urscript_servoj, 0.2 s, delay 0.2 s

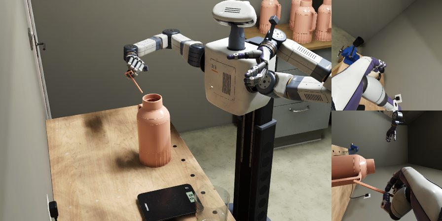R joints 99 108 -97 126 -6 44 48, 411 -291 309, 76 49 -43, -23 82 53, 0, tips 17 36 106, 19 54 108, 7 43 67, -10 40 60, -21 37 55. L joints 29 101 33 142 -109 92 -16, 387 344 546, 96 -28 -7, -26 -94 22, 96, tips 15 12 123, 21 -106 124, 4 -106 125, -13 -107 122, -28 -104 102. Torso joints 731. Base. Camera 1320 1240 1056, -52 -72 -46, -80 59 -3
servoj([1.7234, 1.8841, -1.6974, 2.1931, -0.1060, 0.7707, 0.8332]) # right
rq_move(255) # right
set_thumb([0.017, 0.036, 0.106]) # right
set_index([0.019, 0.054, 0.108]) # right
set_middle([0.007, 0.043, 0.067]) # right
set_ring([-0.010, 0.040, 0.060]) # right
set_little([-0.021, 0.037, 0.055]) # right
servoj([0.5043, 1.7601, 0.5737, 2.4850, -1.8976, 1.6002, -0.2807]) # left
rq_move(0) # left
set_thumb([0.015, 0.012, 0.123]) # left
set_index([0.021, -0.106, 0.124]) # left
set_middle([0.004, -0.106, 0.125]) # left
set_ring([-0.013, -0.107, 0.122]) # left
set_little([-0.028, -0.104, 0.102]) # left
set_torso([0.731])
set_base([0.000, 0.000, 0.0000])

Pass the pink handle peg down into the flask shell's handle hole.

servoj([1.7740, 1.7170, -1.7445, 2.1088, -0.0336, 0.9112, 0.5908]) # right
set_thumb([0.018, 0.040, 0.105]) # right
set_index([0.020, 0.051, 0.106]) # right
set_middle([0.006, 0.043, 0.067]) # right
set_little([-0.021, 0.038, 0.055]) # right
